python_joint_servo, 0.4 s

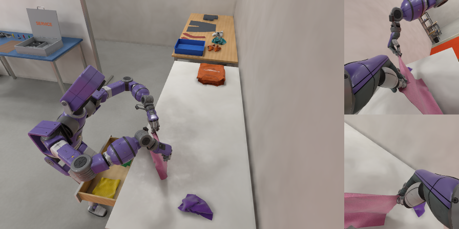R joints 128 29 -86 79 -102 65 -139, 651 -48 1030, -4 14 -99, 97 26 0, 0, tips 16 44 124, 22 52 126, 4 44 124, -12 47 122. L joints 94 74 -64 118 105 -31 -22, 510 157 990, 27 -39 -88, -53 70 -47, 0, tips 17 -47 125, 23 -55 127, 5 -46 125, -12 -47 122. Torso joints 374. Base. Camera 864 -721 1956, -19 73 -66, 96 27 2
right.servo_j([2.231, 0.507, -1.496, 1.383, -1.772, 1.132, -2.423])
right.gripper.move(0.000)
right.move_thumb(0.016, 0.044, 0.124)
right.move_index(0.022, 0.052, 0.126)
right.move_middle(0.004, 0.044, 0.124)
right.move_ring(-0.012, 0.047, 0.122)
left.servo_j([1.640, 1.293, -1.118, 2.060, 1.830, -0.538, -0.386])
left.gripper.move(0.000)
left.move_thumb(0.017, -0.047, 0.125)
left.move_index(0.023, -0.055, 0.127)
left.move_middle(0.005, -0.046, 0.125)
left.move_ring(-0.012, -0.047, 0.122)
torso.move(0.374)
base.move(0.000, 0.000, 0.000)

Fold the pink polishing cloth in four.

right.servo_j([2.175, 0.441, -1.512, 1.291, -1.826, 1.049, -2.425])
right.move_thumb(0.019, 0.078, 0.105)
right.move_index(0.019, 0.027, 0.114)
right.move_middle(0.005, 0.036, 0.119)
left.servo_j([1.564, 1.252, -1.097, 1.938, 1.940, -0.536, -0.581])
left.move_thumb(0.020, -0.084, 0.104)
left.move_index(0.018, -0.027, 0.114)
left.move_middle(0.006, -0.036, 0.119)
